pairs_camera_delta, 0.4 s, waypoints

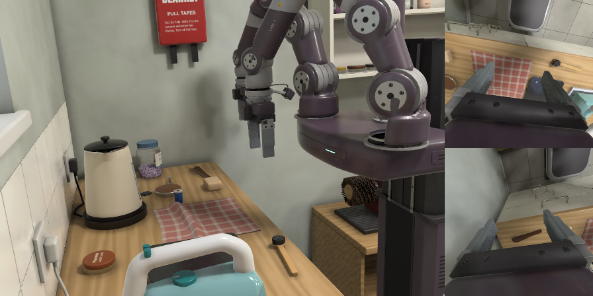R 91 -107 1586, 7 97 24, 24 22 -94, 94. L 101 -1 1112, 7 97 24, 24 22 -94, 94. Base. Camera 478, -7 -97 -25

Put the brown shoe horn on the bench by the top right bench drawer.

R: position x=+2 y=+35 z=+9 | L: position x=+2 y=+36 z=+9 | base forward=+0 left=+0 turn_left=+0.0
